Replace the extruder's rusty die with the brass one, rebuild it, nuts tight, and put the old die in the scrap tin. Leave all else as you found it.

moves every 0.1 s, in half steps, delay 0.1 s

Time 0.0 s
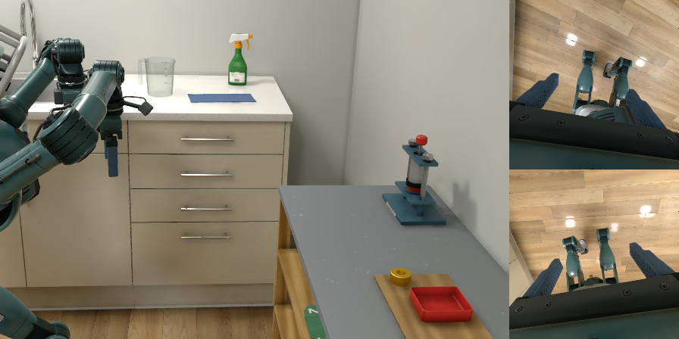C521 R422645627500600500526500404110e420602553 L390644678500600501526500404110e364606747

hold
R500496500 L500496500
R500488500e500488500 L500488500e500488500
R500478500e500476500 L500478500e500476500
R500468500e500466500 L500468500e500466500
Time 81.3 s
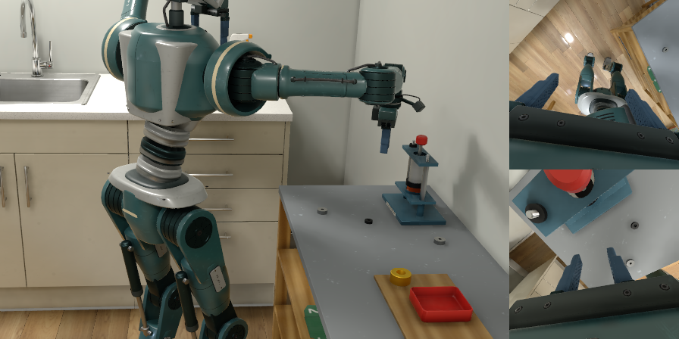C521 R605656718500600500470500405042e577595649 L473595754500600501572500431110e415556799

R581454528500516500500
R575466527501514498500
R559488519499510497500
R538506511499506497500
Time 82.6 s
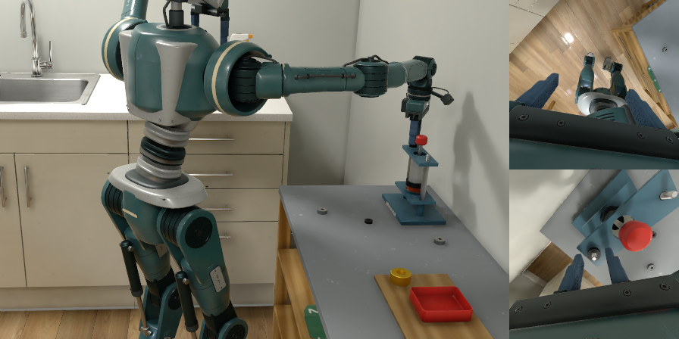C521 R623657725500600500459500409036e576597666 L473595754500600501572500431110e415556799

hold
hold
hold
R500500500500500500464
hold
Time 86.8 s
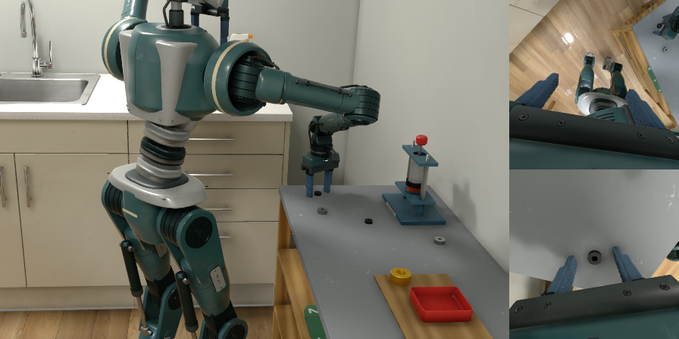C521 R558703735500600501419500442067e574615669 L473595754500600501572500431110e415556799

hold
R499500497
R499492497
R503478499
R510454499500502500500
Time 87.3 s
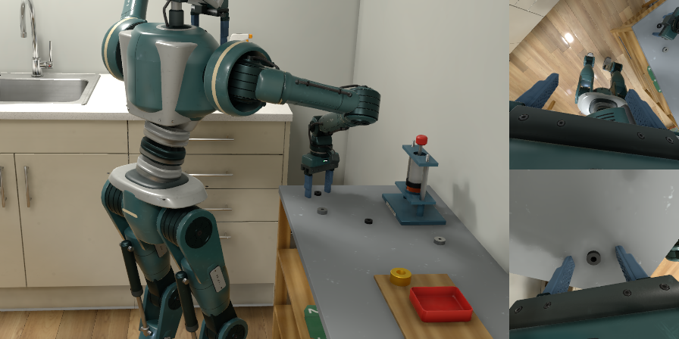C521 R557702734500600500419500442068e574614668 L473595754500600501572500431110e415556799

R518434494500508500500
R532420489500512500500
R545414483500514500500
R555414479500514500500
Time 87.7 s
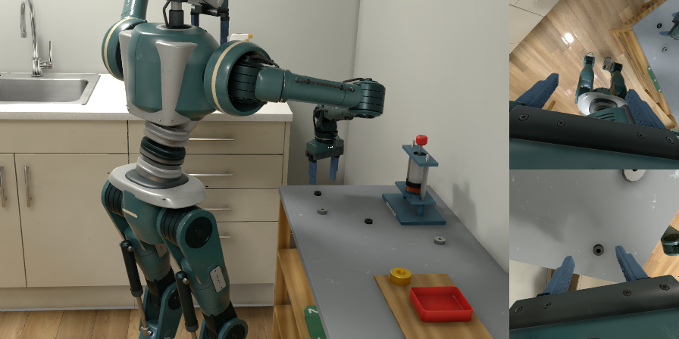C521 R563687733500600501415500447068e576606661 L473595754500600501572500431110e415556799

R560418478500514500500
R566422476497516501500
R568426476497518501500
R571428475500518500500
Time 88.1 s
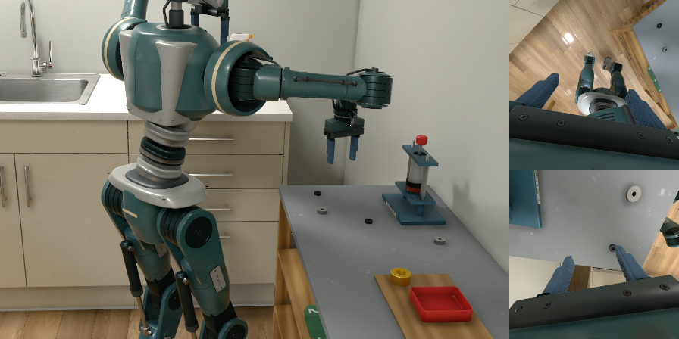C521 R576669727500600500410500457068e577599653 L473595754500600501572500431110e415556799

R572430473500518500500
R573432472500518500500e498472476
R576434471498516499500e497468482
R579438470498516499500
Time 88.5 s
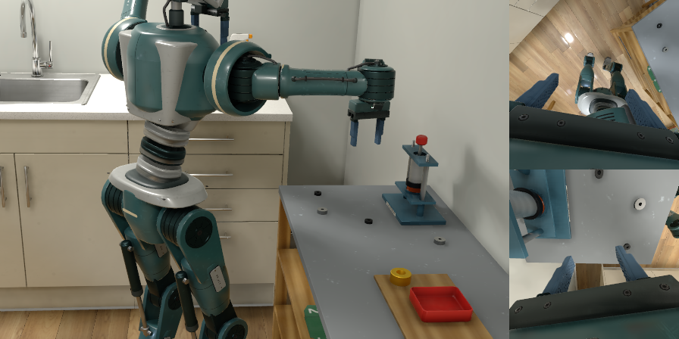C521 R592654722500600500405500470068e577592648 L473594754500600501572500431110e415556799

R580442469500518500500
R584444469500516500500
R585452467498514499500
R584470469499514497500
